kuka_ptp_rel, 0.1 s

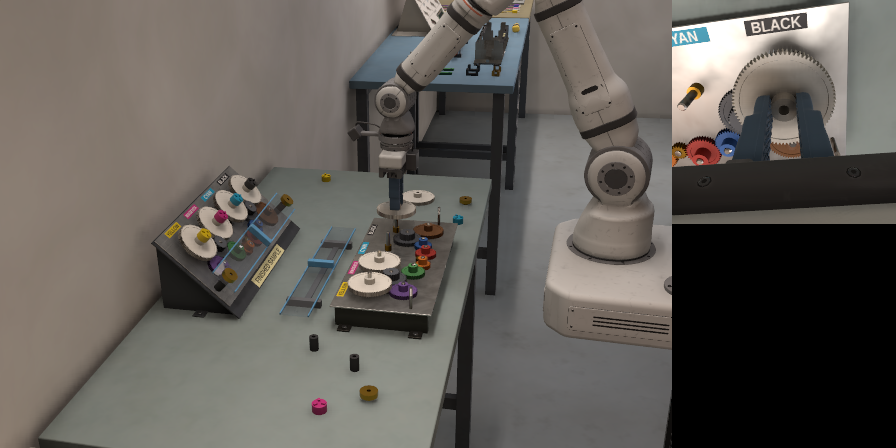R joints 4 19 121 0 40 -5, 493 -33 114, 0 0 -100, 1 -100 0, 18. Torso joints 503. Base. Camera 105 1619 823, 28 -87 -41, -96 -29 -3

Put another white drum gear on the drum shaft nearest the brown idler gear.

PTP_REL {A1 0.02, A2 0.11, A3 0.03, A4 0.00, A5 -0.14, A6 -0.01}
GRIP(0.0)
